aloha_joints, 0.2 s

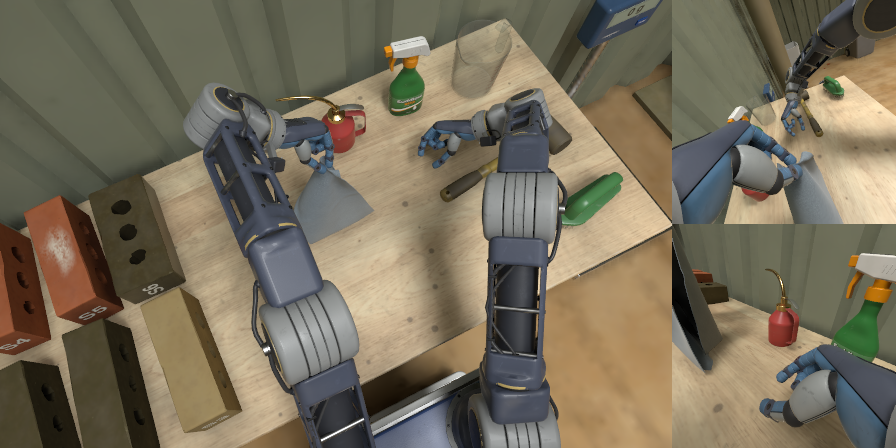R joints 21 49 -22 81 71 82 -72, 723 -293 975, -21 65 -73, 95 31 0, 15, tips 12 20 104, 13 59 105, 5 37 62, -8 34 55. L joints -15 36 -18 60 -127 -94 118, 707 -54 1175, -40 -14 -91, -34 94 0, 0, tips 13 -32 103, 14 -45 104, 5 -38 53, -9 -36 47. Torso joints 514. Camera 323 60 1908, 35 -11 -93, -43 -90 -6
[-0.270, 0.620, -0.316, 1.042, -2.213, -1.636, 2.064, 0.00, 0.013, -0.032, 0.103, 0.014, -0.045, 0.104, 0.005, -0.038, 0.053, -0.009, -0.036, 0.047, 0.374, 0.853, -0.382, 1.414, 1.242, 1.437, -1.261, 0.19, 0.012, 0.020, 0.104, 0.013, 0.059, 0.105, 0.005, 0.037, 0.062, -0.008, 0.034, 0.055, 0.514]

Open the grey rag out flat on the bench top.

[-0.270, 0.620, -0.316, 1.042, -2.213, -1.636, 2.064, 0.00, 0.013, -0.038, 0.101, 0.015, -0.039, 0.102, 0.005, -0.037, 0.053, -0.009, -0.036, 0.047, 0.338, 0.809, -0.348, 1.567, 1.295, 1.372, -1.296, 0.20, 0.012, 0.019, 0.104, 0.013, 0.059, 0.106, 0.006, 0.037, 0.062, -0.008, 0.034, 0.056, 0.514]
